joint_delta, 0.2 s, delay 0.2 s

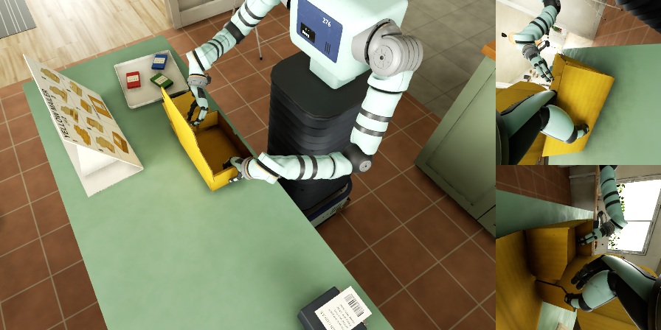R joints 18 33 -21 112 70 -62 -55, 483 -133 898, 68 7 -73, -2 100 8, 17, tips 13 24 104, 18 54 106, 3 54 105. L joints 22 18 -13 96 82 -85 -57, 487 106 845, 44 -13 -89, 9 99 -10, 6, tips 12 -32 103, 18 -50 104, 4 -51 105. Torso joints 286. Base. Camera 763 625 1775, -31 -47 -83, -82 57 -1

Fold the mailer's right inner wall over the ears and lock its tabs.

R600604518487777340727483t501507498i500494499m500496499 L499500500502497501500495t502494499i500505498m500503499 T499
